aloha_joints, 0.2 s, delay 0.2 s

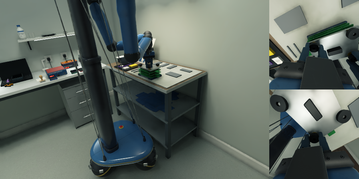R joints -32 -6 112 0 -105 -28, 346 -50 903, 0 0 -100, 87 -50 0, 31. L joints -22 7 99 0 -105 -11, 444 69 910, 0 0 -100, -54 -84 0, 30. Torso joints 778. Base. Camera -430 -992 1296, 49 75 -44, 81 -58 -10
[-0.383, 0.114, 1.720, 0.000, -1.840, -0.186, 0.32, -0.558, -0.108, 1.949, -0.002, -1.841, -0.490, 0.33, 0.778, 0.000, 0.000, 0.000]

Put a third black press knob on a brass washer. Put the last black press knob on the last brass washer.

[-0.384, 0.110, 1.720, 0.000, -1.829, -1.050, 0.21, -0.553, -0.107, 1.948, -0.003, -1.843, 0.360, 0.22, 0.778, 0.000, 0.000, 0.000]
